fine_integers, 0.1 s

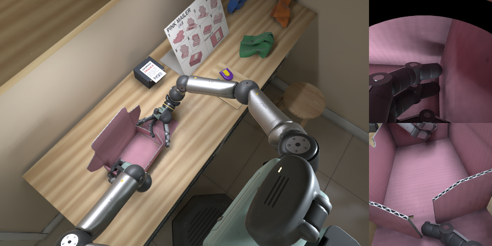R 580 -78 851, -10 91 -41, 99 8 -8, 126, tips 0 -96 132, 23 87 141, 0 101 131, -23 -5 137. L 580 141 864, 69 10 -72, -13 99 2, 13, tips 0 33 148, 23 2 137, 0 3 139, -23 18 107. Base. Camera 214 185 1999, 23 -33 -91, -75 -66 5
57966,-7826,85124,-14650,-15090,-8629,12610,0,-9610,13210,2303,8720,14124,0,10119,13052,-2303,-485,13682,57989,14109,86378,-1405,23706,811,1261,0,3327,14838,2303,246,13729,0,296,13885,-2303,1803,10689,0,0,0

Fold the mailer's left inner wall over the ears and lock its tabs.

58067,-7788,85114,-14656,-15093,-8623,12610,0,-9622,13199,2303,8761,14112,0,10126,13077,-2303,85,14034,57521,14192,85198,-1484,23778,675,1115,0,3276,14864,2303,418,13634,0,359,13840,-2303,958,11839,-5,7,-2
